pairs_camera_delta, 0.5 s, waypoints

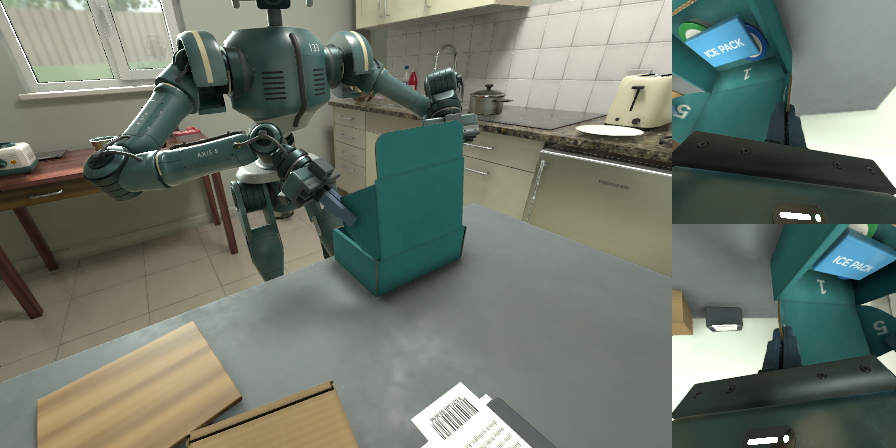R 26 -12 551, 73 67 -12, 46 -36 81, 2. L 255 -108 651, 9 98 -16, 99 -11 -7, 2. Base. Camera 1203, -4 -88 -47

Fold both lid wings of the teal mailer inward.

R: position x=+11 y=-5 z=+20 rotation rx=+0.3 ry=+20.0 rz=+5.4 grip=-2 | L: position x=-19 y=+4 z=+4 rotation rx=-5.5 ry=-18.3 rz=-8.4 grip=-2 | base forward=+0 left=+0 turn_left=+0.0
